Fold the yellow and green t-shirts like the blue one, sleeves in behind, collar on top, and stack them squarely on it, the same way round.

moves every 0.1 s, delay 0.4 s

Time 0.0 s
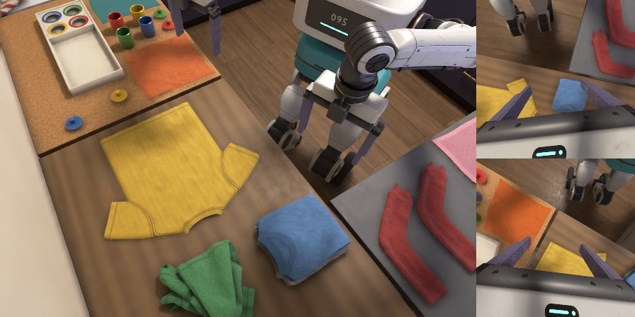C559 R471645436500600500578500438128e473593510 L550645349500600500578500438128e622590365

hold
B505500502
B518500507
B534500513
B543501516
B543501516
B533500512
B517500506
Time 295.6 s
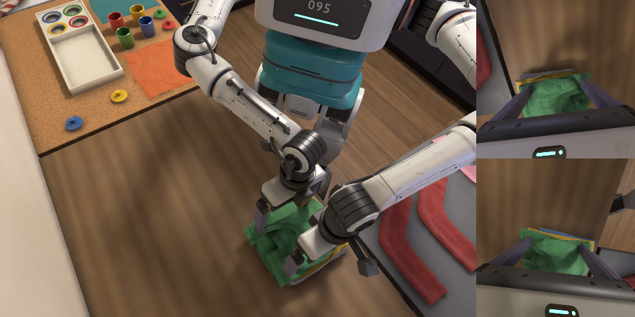C559 R525680320496600494585507552126e477604379 L540680296494600497415494448126e607589331

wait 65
R499501499500500499500 L500501500500500500500
R499502499 L500502500501500499500
R499503499501500498500 L499503499501500498500
R500503500502500497500 L499503499501500497500
R500503500502500497500 L500503500502500497500
R500503500502500498500 L499503500502500497500
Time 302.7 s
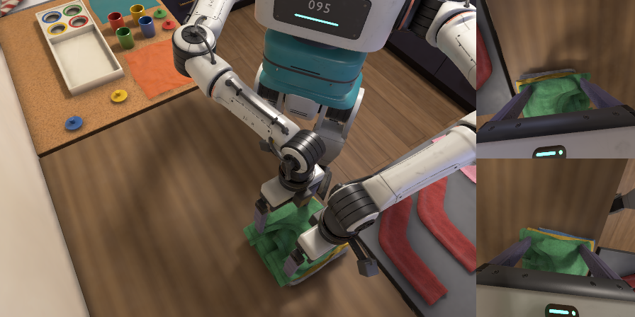C559 R525680320497600494585506552126e477604379 L540680296495600497415494448126e607589331

R500502499501500498500 L499503499
R500502500 L500502499500500499500
R500501500500500500500 L501501500
R502501501 L502501501
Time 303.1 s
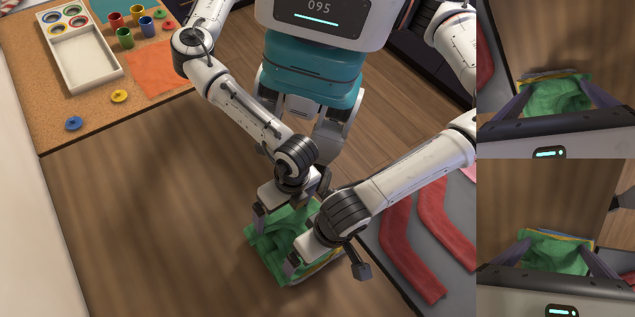C559 R525681320502600497585500552126e476606380 L540681296500600500415500447126e603590331

R503501501 L503501501
R503501502 L503501501
R503501502 L502501501
R503501502 L503501501
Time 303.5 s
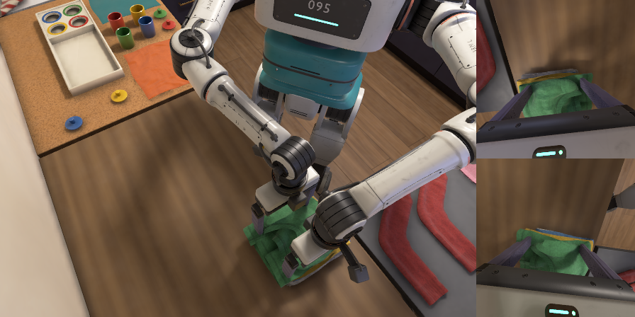C559 R525681320503600498585498552126e476606380 L540681296502600501415502448126e601590331

R504500502 L503501502
R504500501 L503501502
R503501501 L503500501
R503501502 L503500501
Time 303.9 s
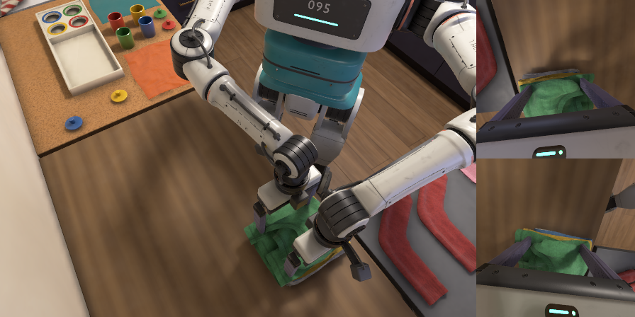C559 R526681321503600498585498552126e476606380 L541681296501600501415502447126e603590331

hold
hold
L500501500
hold
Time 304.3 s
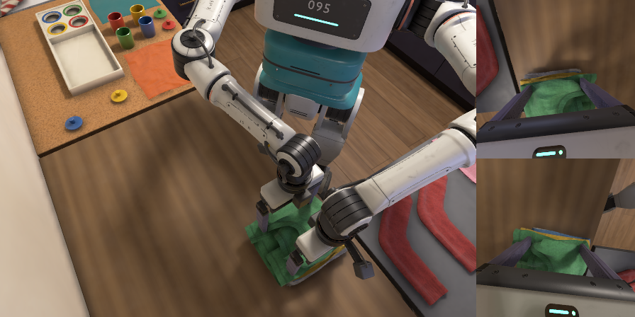C559 R528681322503600498585498552126e476606379 L543681297501600501415501447126e604589331

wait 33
R500495500 L500495500
R500488500 L500488500500500501500
R500479500499500501500e500485500 L500480500e504496500
R500474499499500501490e500482500 L500474500499500501490e505485503
R498475498500500501490 L498474499499500501490
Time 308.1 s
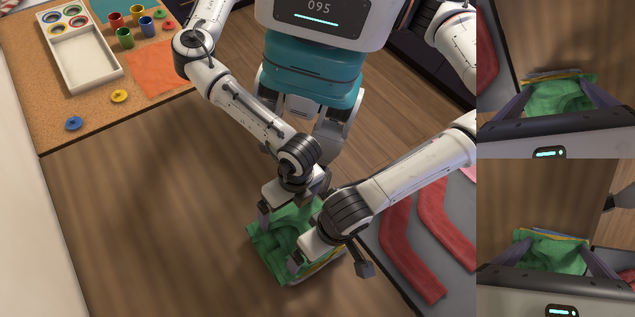C559 R528681322503600498585498552126e476606379 L543681297501600501415502447126e605589331

R495480498500500500460 L496479497500500500460
R495488497500500500462 L495488497501500500460
R494494496500500500460 L494494496500500500460
R494498496500500500460 L494498496500500500460
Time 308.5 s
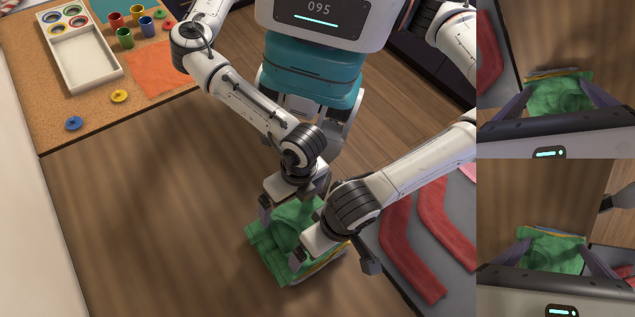C559 R528673322502600497585500552126e476601380 L543673297500600500415500447126e607585331

R493499496500500500460 L493500496500500500460
R493500496500500500460 L493500496500500500460
R494501496500500500460 L494501496500500500460
R495505497500500500460 L496505497500500500460
